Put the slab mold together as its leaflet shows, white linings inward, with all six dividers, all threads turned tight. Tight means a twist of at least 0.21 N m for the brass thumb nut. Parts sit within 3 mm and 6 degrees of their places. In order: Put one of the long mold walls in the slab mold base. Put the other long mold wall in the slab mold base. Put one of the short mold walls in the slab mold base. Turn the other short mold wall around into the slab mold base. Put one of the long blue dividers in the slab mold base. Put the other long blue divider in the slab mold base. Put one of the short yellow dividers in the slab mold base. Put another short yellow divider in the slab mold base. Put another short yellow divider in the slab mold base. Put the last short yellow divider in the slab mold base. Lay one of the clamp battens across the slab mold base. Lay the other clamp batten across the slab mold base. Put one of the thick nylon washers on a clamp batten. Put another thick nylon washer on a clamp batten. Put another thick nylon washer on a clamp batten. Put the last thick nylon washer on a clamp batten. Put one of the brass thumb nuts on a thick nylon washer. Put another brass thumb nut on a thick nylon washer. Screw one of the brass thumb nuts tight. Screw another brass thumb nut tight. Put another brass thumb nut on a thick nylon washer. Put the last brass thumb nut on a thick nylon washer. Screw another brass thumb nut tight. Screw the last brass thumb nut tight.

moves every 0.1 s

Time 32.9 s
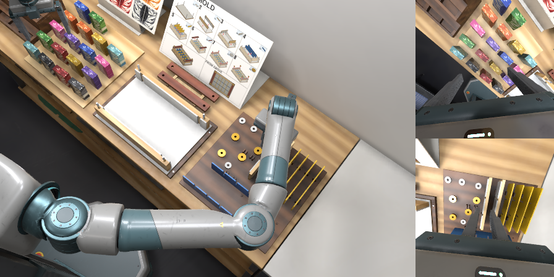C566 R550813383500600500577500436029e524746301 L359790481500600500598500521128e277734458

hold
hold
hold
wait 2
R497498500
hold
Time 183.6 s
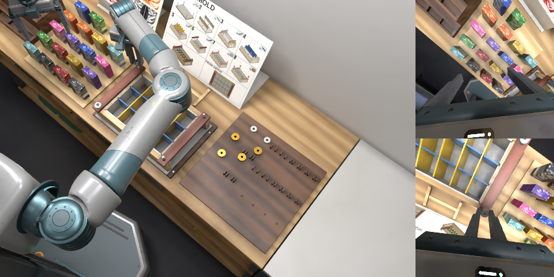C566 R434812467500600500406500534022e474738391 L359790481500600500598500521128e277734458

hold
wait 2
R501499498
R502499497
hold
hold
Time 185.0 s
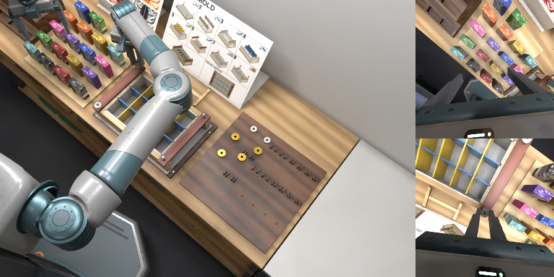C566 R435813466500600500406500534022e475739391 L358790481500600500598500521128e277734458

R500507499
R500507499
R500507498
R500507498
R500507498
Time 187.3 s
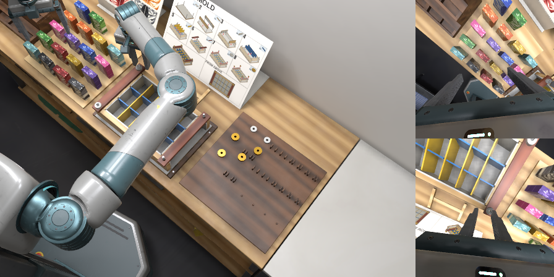C566 R438812464501600500406501535037e478738388 L358790482500600500598500521128e277734458

R561495468500505501500
R566505466500506501500
R567509465500506500500
R566510465500506500500
R567510464500506500500
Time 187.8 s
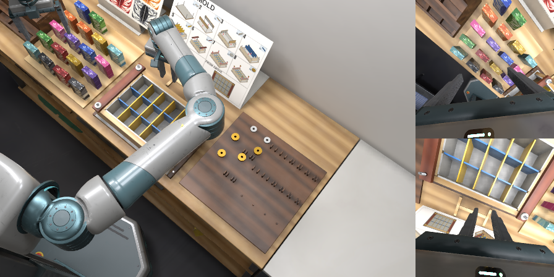C566 R464813452500600501409500542037e497739372 L359790481500600500598500521128e277734458

R567510464500507500500e533504459
R568511464499507500500e529503461
R568510465499506500500
R567511465500506500500
R567509465500506500500
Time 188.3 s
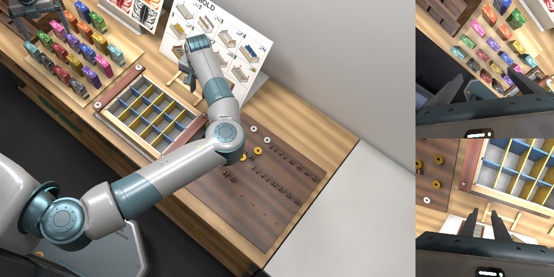C566 R494818437500600500414500551037e510740355 L359790481500600500598500521128e277735458

R567510465500507499500
R567510465500507499500
R567510465500506499500
R567510465500506500500
R566510465500506500500
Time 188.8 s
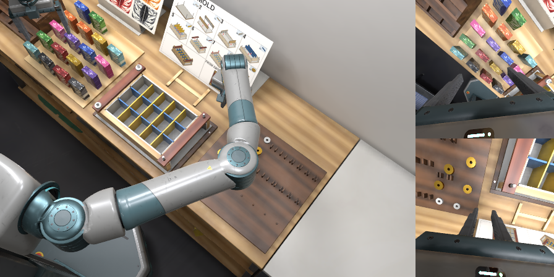C566 R521823423500600500419500558037e517742339 L359790481500600500598500521128e277735458

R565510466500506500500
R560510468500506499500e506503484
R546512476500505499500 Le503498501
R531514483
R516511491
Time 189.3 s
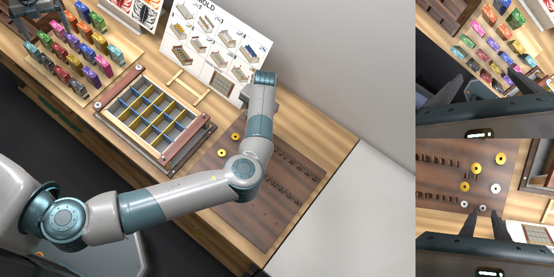C566 R540827413499600500423500564037e519744332 L359790481500600500598500521128e277734458

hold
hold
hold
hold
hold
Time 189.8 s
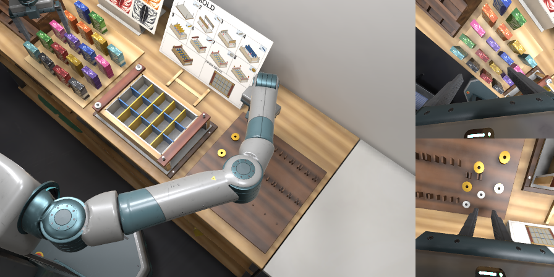C566 R542829412500600500423500564037e520744331 L359790481500600500598500521128e277734458

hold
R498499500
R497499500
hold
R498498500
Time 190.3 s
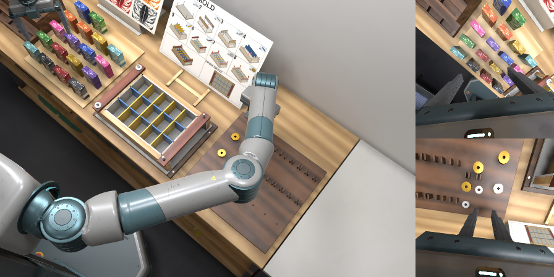C566 R542829413500600500423500564037e519744331 L359790481500600500598500521128e277734458

hold
hold
R499498497500506500500
R498498495500513500492
R497497491500524500500
R496497488500532500500
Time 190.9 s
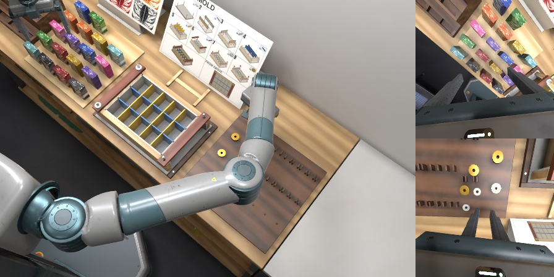C566 R541829411500600500435500576029e520744330 L359790481500600500598500521128e277734458

R495496485500538500500
R495496485500541500500
R495496484500543500500
R495496484500544500500
R495496484500544500500
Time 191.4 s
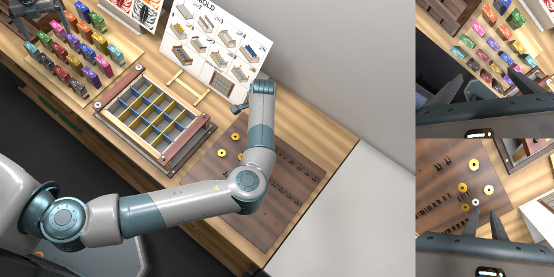C566 R540828405500600500487500599029e522744324 L359790481500600500598500521128e277734458

R495496484501544500500
R495496484501544500500
R496496484500543501500
R495496485500541501500
R496498486500538501500
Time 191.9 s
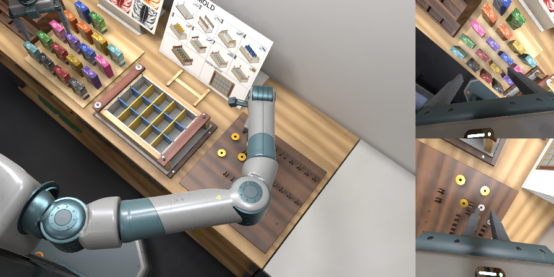C566 R538826399500600500545500589029e523743317 L359790481500600500598500521128e277734458

R496503489500529500500
R497508493500520500500
R498508496
hold
hold
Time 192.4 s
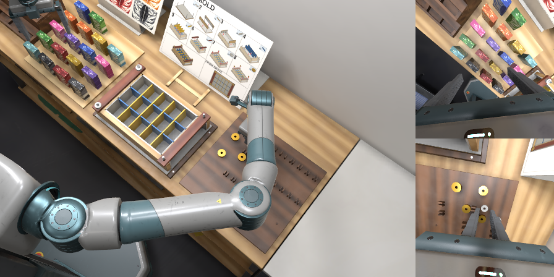C566 R538829397500600500564500577029e523744314 L359790481500600500598500521128e277734458

hold
hold
R499506499
R499514499
R499523499
R499526499
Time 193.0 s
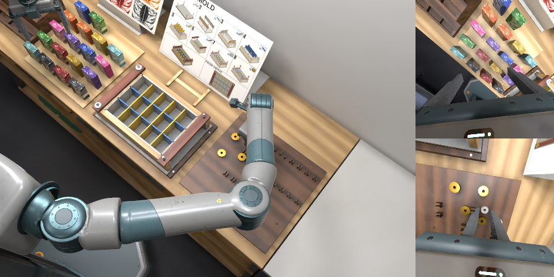C566 R538834397500600500564500577029e523746315 L359790481500600500598500521128e277734458

R499524499
R499519499
R499511499
R499505499
hold
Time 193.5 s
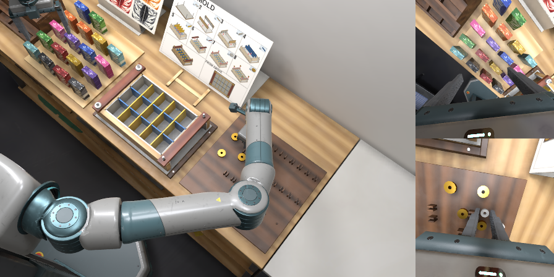C566 R538840397500600500564500577029e522749316 L359790481500600500598500521128e277734458

hold
R499499500
hold
R499499500500500500470
hold
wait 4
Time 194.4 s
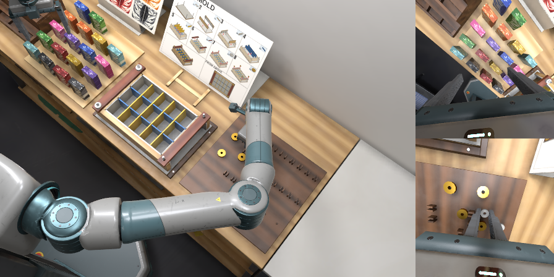C566 R537840397500600500564500577023e522749316 L359790481500600500598500521128e277734458

R499488499e500493501
R495477498e501488497
R481466494e503482492
R464463489e503485484
R448466484e503487482
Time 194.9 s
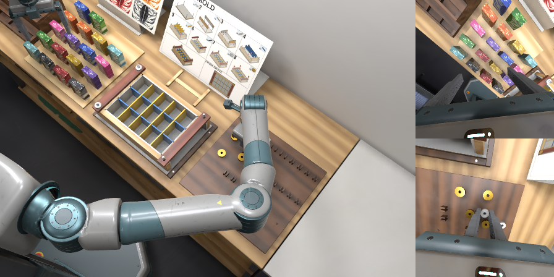C566 R533832396501600500564500577023e523745313 L359790481500600500598500521128e277734458

R438470481e503489482
R433474479
R431476479
R430475479
R430476479
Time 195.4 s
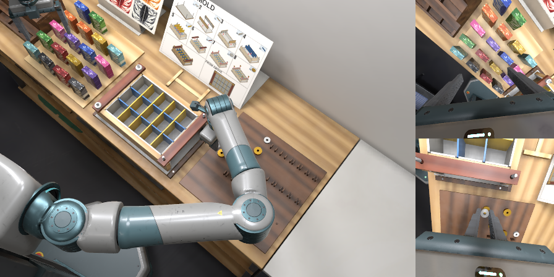C566 R505820388501600501564499577023e524741305 L359790481500600500598500521128e277735458

R430477478
R430477478
R430477479
R430477479
R432479480e499491526
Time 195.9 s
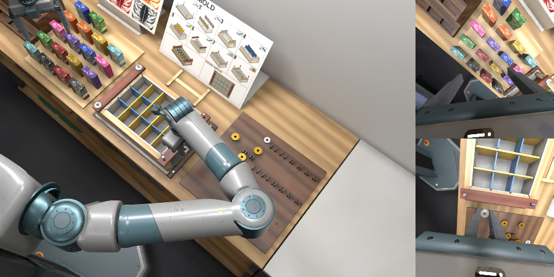C566 R477811379501600501564499577023e524738308 L359790481500600500598500521128e277735459

R436484481e497492530
R452496485
R468508490
R484511495
hold
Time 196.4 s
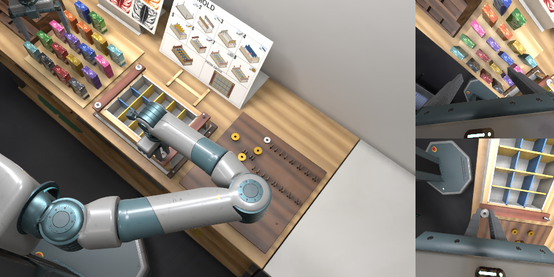C566 R462811375500600500564500577023e523738317 L359790481500600500598500521128e277734458

hold
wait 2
R500500499
R500502499
R501504499
R500506499
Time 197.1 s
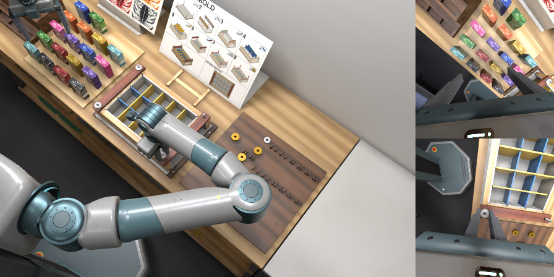C566 R461812375500600500564500577023e523739317 L359790481500600500598500521128e277734458

R500507499
R499507499
R500507499
R500507499
R500507499
